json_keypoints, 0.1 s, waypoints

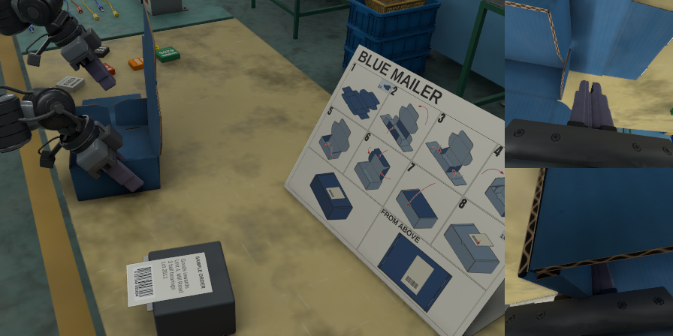R 627 -121 880, 56 2 -83, -4 100 0, 14. L 586 154 951, 48 0 -88, -3 100 -2, 4. Base. Camera 691 -920 1489, 16 78 -60, 98 -20 0
{"right": {"points": [560.1, -123.4, 979.0, 627.8, -137.8, 879.6, 626.5, -104.2, 879.5]}, "left": {"points": [528.7, 154.2, 1056.1, 585.8, 166.0, 950.5, 586.4, 142.0, 950.9]}, "base": [0.0, 0.0, 0.000]}

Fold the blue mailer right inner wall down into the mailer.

{"right": {"points": [555.6, -122.9, 967.9, 624.6, -134.1, 869.4, 623.5, -106.1, 869.4]}, "left": {"points": [522.2, 195.1, 1048.4, 582.6, 206.8, 944.9, 583.2, 186.8, 944.8]}}
